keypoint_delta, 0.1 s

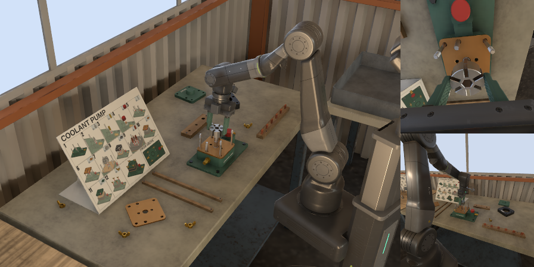R 79 1031 1590, -9 98 -15, 85 0 -52, 57. Base. Camera 1169, 1 55 83, 100 -1 0

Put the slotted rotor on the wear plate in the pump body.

R500507500509501496492501507 B500500500
